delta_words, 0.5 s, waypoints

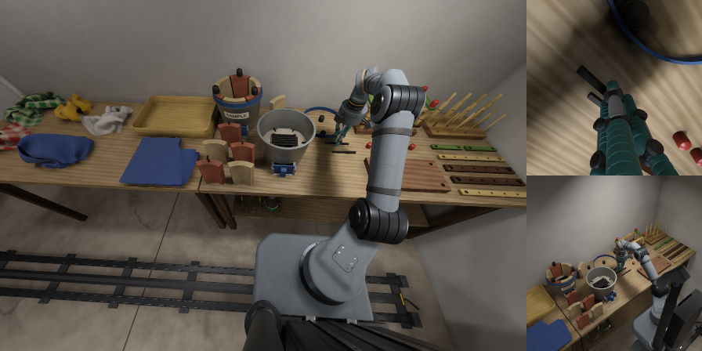R 361 630 604, 0 100 1, 8 -1 100, 16. Base. Camera 675, 0 84 54, 100 0 0

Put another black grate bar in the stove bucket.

R left 37 up 119 near 10 tipaway 1 close 16 B500500500
